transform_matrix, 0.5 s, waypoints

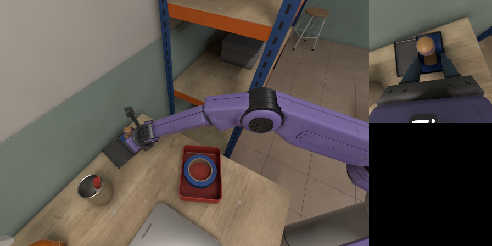R 428 626 27, 47 35 -81, 59 -80 0, 52. Camera 53 523 572, 60 -14 -79, -23 -97 0
matrix: 0.652 0.595 0.470 0.428 0.483 -0.804 0.348 0.626 0.585 0.000 -0.811 0.027; gripper: 0.052

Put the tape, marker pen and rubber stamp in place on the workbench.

matrix: 0.654 0.590 0.474 0.404 0.477 -0.808 0.346 0.609 0.586 0.000 -0.810 0.081; gripper: 0.092
